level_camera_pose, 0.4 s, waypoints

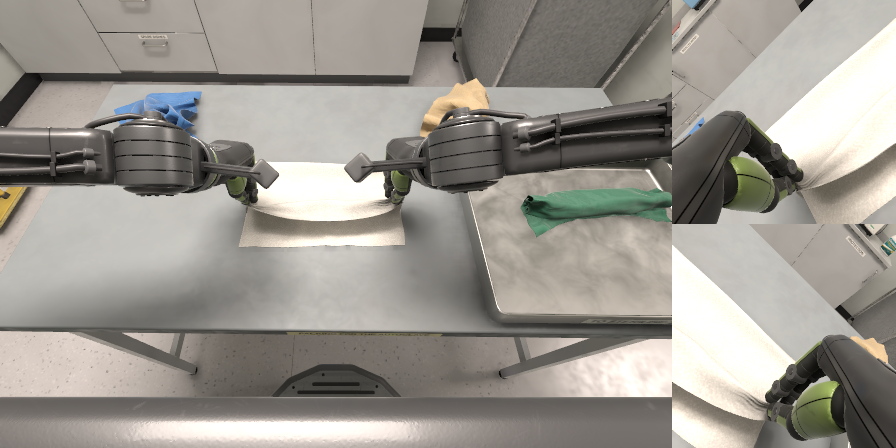R 98 432 332, -1 100 1, -12 -1 99, 0, tips 16 38 125, 24 48 125, 6 48 125, -10 43 56, -22 42 51. L -146 434 325, 0 100 0, -16 0 -99, 0, tips 12 -42 124, 24 -45 124, 6 -50 125, -10 -43 56, -22 -42 51. Base. Head 0 58. Camera 1327, 0 85 53, 100 0 0
R525608333499600501488499599000t500500500i500500500m500500500r500500500l500500500 L463608331500600500484500401000t500500500i500500500m500500500r500500500l500500500 B500500500 E500500

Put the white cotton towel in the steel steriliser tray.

R525616328500600501487499599000t502530486i495486493m498487492l501499500 L463617326500600500484500401000t506472486i495509496m499512493 B500501500
